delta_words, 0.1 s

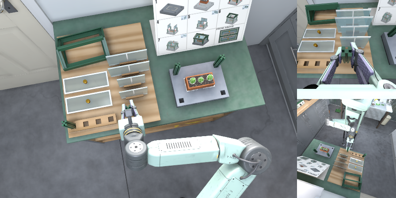R -73 883 163, -17 68 72, 98 3 20, 19. Base. Camera 1035, 1 98 22, 100 -1 0

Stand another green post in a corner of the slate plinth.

R right 51 away 11 tipaway 0 close 9 B500500500
